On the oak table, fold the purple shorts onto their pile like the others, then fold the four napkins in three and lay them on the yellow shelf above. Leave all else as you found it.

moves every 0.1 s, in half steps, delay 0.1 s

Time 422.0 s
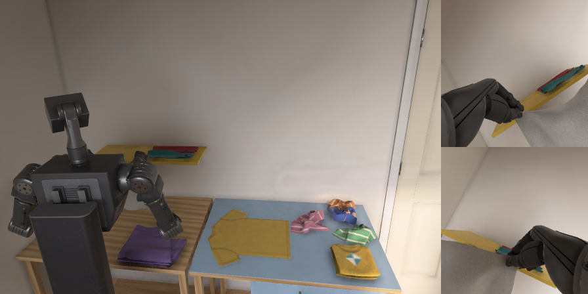C521 R387657618467567567514433573000t512532606i516543606m503544607r490538602l477540592e437699536 L330657630533573560486567427000t512466605i520461604m504461606r490462602l477460592e280690540

B498531506
B498527505
B498523504
B499519504
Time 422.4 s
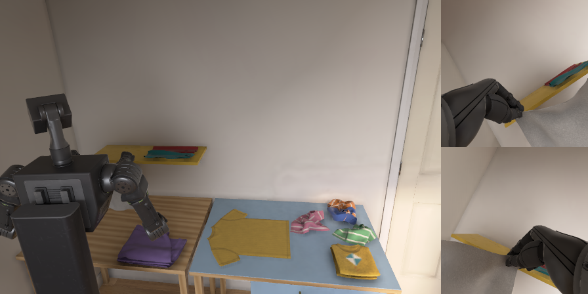C521 R371657619466567566513433573000t512532606i516543606m503544607r490538602l477540592e422699537 L314657629532573560487567427000t512466605i520461604m504461606r490462602l477460592e266690539

B500514503
B500510502
B499506501
B501502500
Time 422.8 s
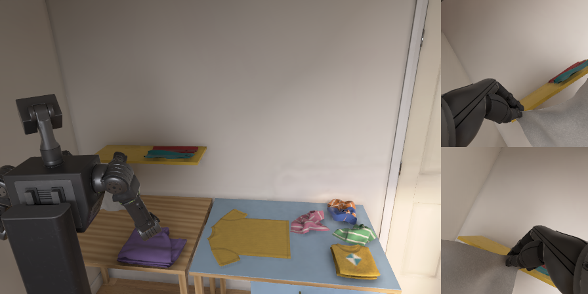C521 R363657619465567566512433574000t512532606i516543606m503544607r490538602l477540592e415699538 L306657628531573561488567426000t512466605i520461604m504461606r490462602l477460592e259690538

B507500500
B516500500
B526501500
B535501500
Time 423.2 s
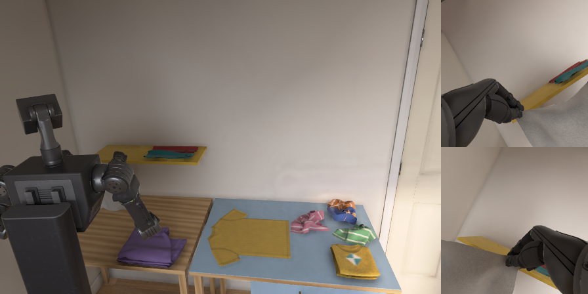C521 R363656620465566566513433573000t512532606i516543606m503544607r490538602l477540592e415699541 L306656630531573561488567427000t512466605i520461604m504461606r490462602l477460592e258690541

B543501500
B549502500
B553502500
B554501500
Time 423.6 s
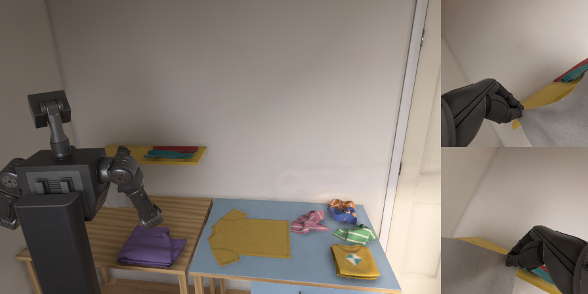C521 R363657636465567566512433574000t512532606i516543606m503544607r490538602l477540592e414699559 L306657646531573561488567426000t512466605i520461604m504461606r490462602l477460592e258690559

B553501500
B551502500
B547502500
B541501500
